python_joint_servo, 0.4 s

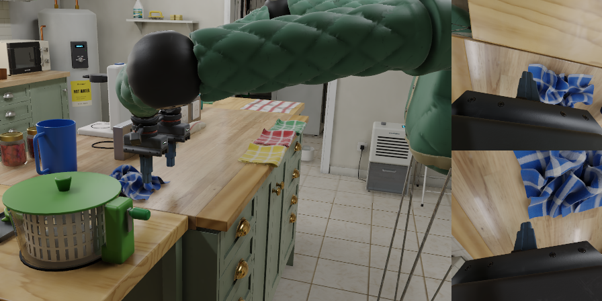R joints 95 23 -120 90 95 -62 -26, 819 -50 981, 0 0 -100, 100 0 0, 0. L joints 82 33 -100 92 82 -75 -30, 816 103 982, 0 0 -100, 100 -1 0, 0. Torso joints 857. Base. Camera 250 1111 1400, 31 -91 -28, -94 -33 2
right.servo_j([1.658, 0.410, -2.103, 1.565, 1.657, -1.074, -0.454])
right.gripper.move(0.000)
left.servo_j([1.423, 0.573, -1.754, 1.606, 1.427, -1.311, -0.517])
left.gripper.move(0.000)
torso.move(0.857)
base.move(0.000, 0.000, 0.000)

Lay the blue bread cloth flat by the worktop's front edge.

right.servo_j([1.623, 0.373, -2.113, 1.481, 1.667, -1.051, -0.496])
left.servo_j([1.402, 0.542, -1.768, 1.536, 1.421, -1.280, -0.549])
